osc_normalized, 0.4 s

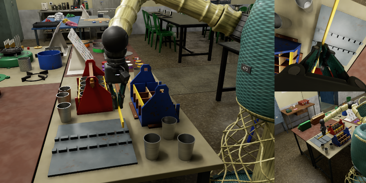R 737 33 961, 1 -1 -100, 100 0 1, 5. Base. Camera 808 785 1337, -17 -90 -41, -98 20 -1

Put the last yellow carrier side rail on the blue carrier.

[-0.373, -0.302, 0.447, 0.000, 0.000, 0.000, 1.00, 0.000, 0.000, 0.000]
